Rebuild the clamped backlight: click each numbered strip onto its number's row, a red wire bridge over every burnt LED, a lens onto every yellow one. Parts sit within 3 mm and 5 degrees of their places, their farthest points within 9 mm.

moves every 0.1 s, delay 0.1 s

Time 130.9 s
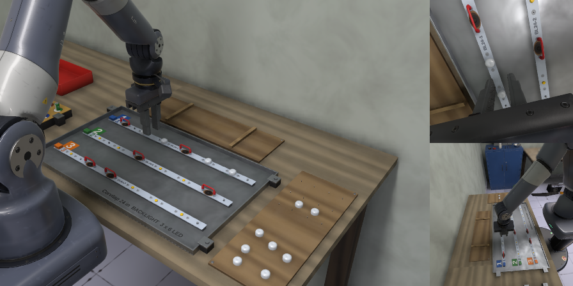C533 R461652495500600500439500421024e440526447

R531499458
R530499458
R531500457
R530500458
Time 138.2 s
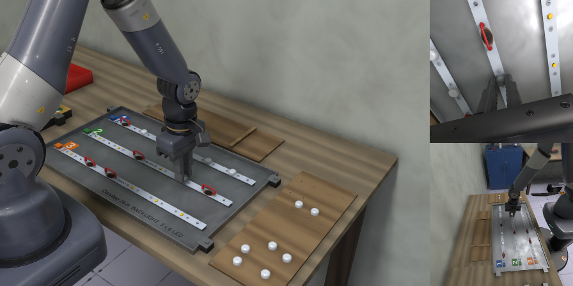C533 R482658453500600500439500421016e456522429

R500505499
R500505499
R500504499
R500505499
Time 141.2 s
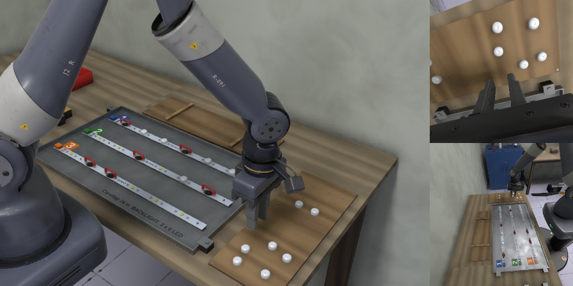C533 R521652409500600501439500421024e473523402

R514509483
R507509491
R502506498
hold
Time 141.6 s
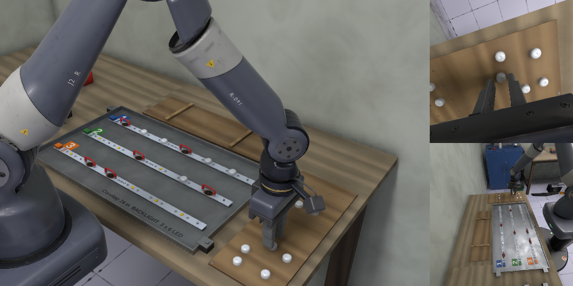C533 R527656402500600500439500421024e478527397

hold
hold
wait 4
R499503500
R499506500
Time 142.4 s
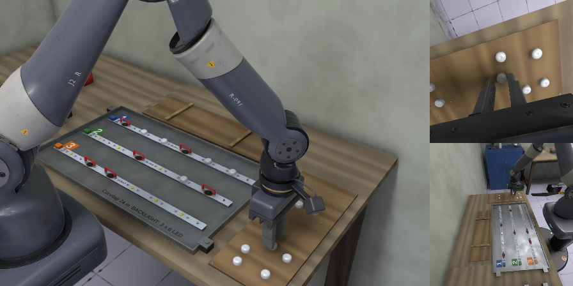C533 R527657402500600500439500421024e479528398

R499507500
R500506500
R500505500
hold
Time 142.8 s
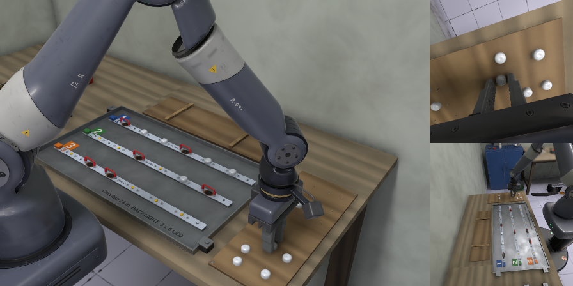C533 R527659402500600500439500421024e480529398

hold
R499500500500500500476
hold
hold
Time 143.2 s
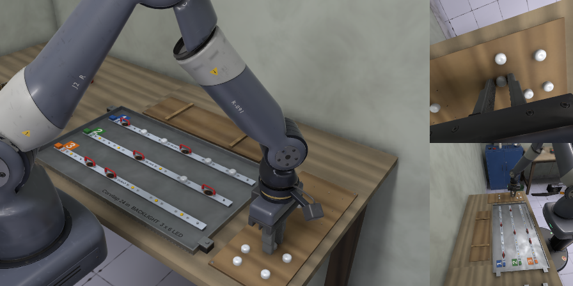C533 R527660402500600500439500421021e481530398

hold
R499499499
R499495499
R499490501
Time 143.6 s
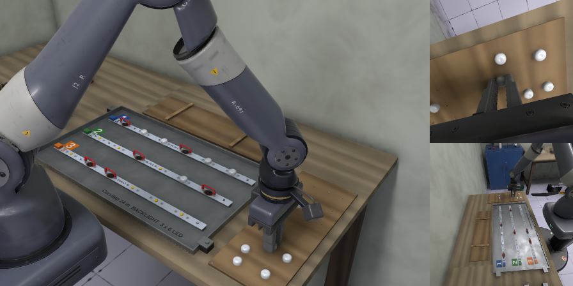C533 R527660402500600500439500421016e481530398

R494484506
R488480512
R476484524
R466491535
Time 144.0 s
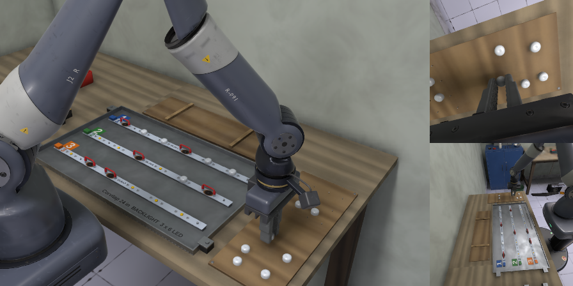C533 R524654405500600500439500421016e476525399

R462496539
R461498540
R460500540
R460500540501500501500
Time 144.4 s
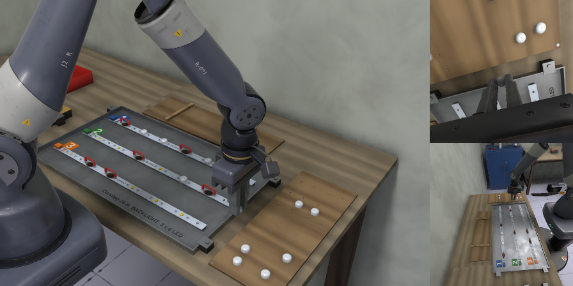C533 R509652421501600499439500421016e467520408

R461500540
R461500539
R461500540
R461500540
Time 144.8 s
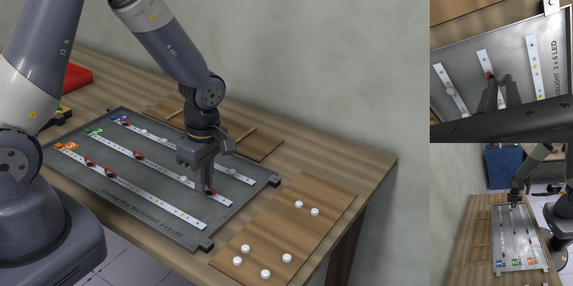C533 R494652437500600500439500421016e458518418

R462500540
R463501539
R468505533
R475510526
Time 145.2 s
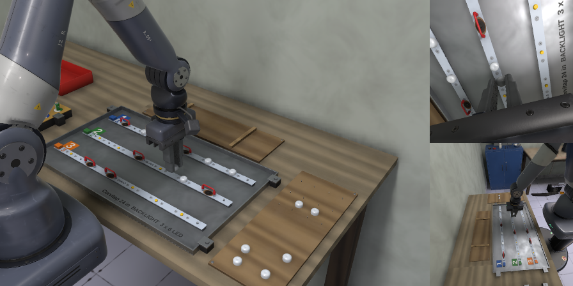C533 R475652457501600500439500421016e449518428

R486512516
R494512506
R499507501
hold
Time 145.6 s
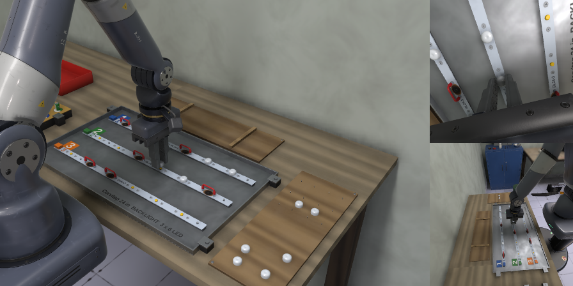C533 R468657464500600500439500421016e447521435

R500499500
hold
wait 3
R501500499
hold
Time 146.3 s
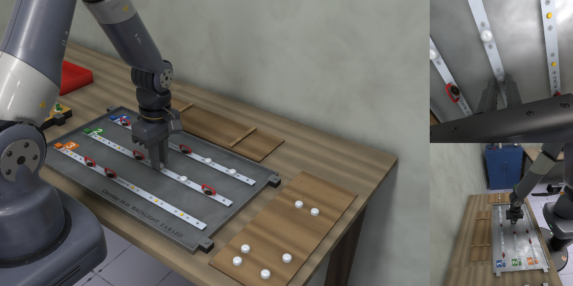C533 R468657465500600500439500421016e448521436

hold
R500499499
hold
R500500499
R500502499
R500504499
R500504500
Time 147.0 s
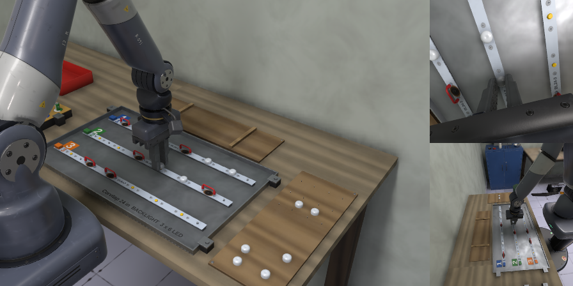C533 R468658464500600500439500421016e448522436

R500504500
R500505499
R500506499
hold
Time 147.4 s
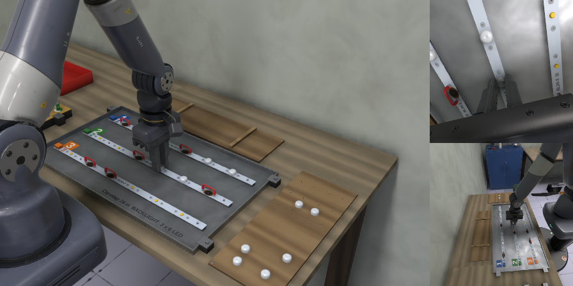C533 R468659465500600500439500421016e449522437

R500504499
R500501499
R500499499
hold
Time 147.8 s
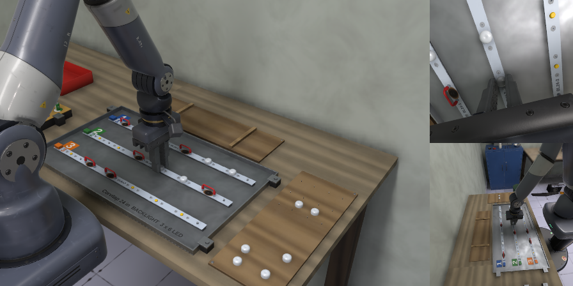C533 R468659465500600500439500421016e449522437

hold
R500499499500500500510
R500499499500500500508
hold
hold
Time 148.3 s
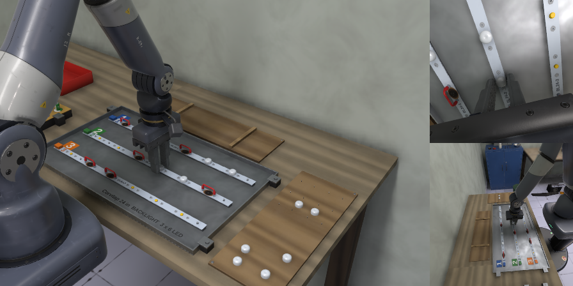C533 R468659464500600500439500421022e449522437

R500497500
R500493499
R503488495
R509484489
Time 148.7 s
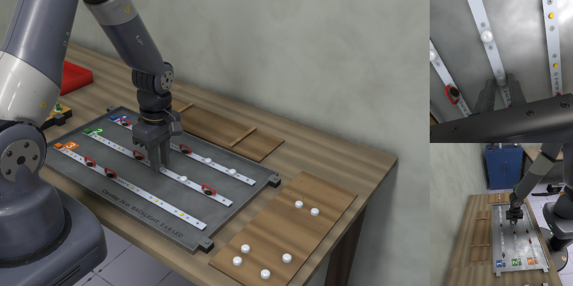C533 R468658465500600500439500421024e448522436

R519486479
R529491469
R534496463
R536499460
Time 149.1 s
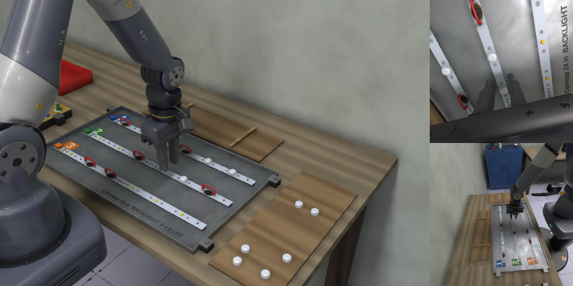C533 R476652456500600500439500421024e450518428

R537500460
R537500461
R536500461
R536500460
